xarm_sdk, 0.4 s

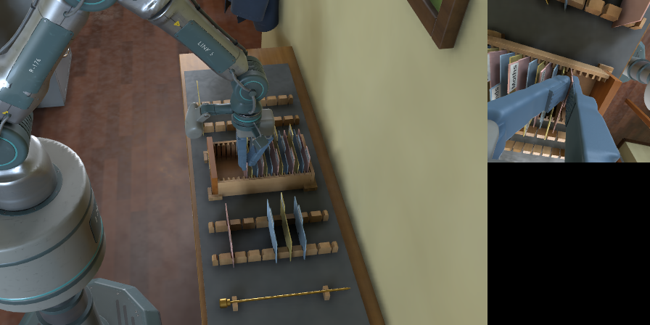R 544 -45 100, -1 0 -100, -99 13 1, 1. Base. Camera 305 -898 1041, 18 66 -73, 97 -26 1
arm.set_servo_cartesian([543.8, -45.3, 100.3, 179.2, -0.3, -97.5])
arm.set_gripper_position(6)
base.move(0.0, 0.0, 0.0)

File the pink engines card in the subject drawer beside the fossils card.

arm.set_servo_cartesian([543.1, -44.9, 95.0, 179.3, -0.3, -97.5])
arm.set_gripper_position(100)
